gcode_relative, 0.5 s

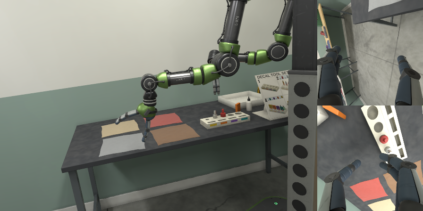R 492 -14 991, -1 -2 -100, -73 68 0, 42, tips 0 -30 145, 12 29 146, -12 29 146. L 337 696 971, 34 62 -70, -33 -62 -71, 126, tips 0 75 145, 12 -74 147, -12 -74 147. Base. Camera -613 1109 1331, 83 -50 -25, -54 -83 -12

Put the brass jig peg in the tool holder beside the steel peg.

T1 G91 G1 X9.1 Y-14.0 Z14.0 A0.9 B-0.3 C-4.5 S42.7
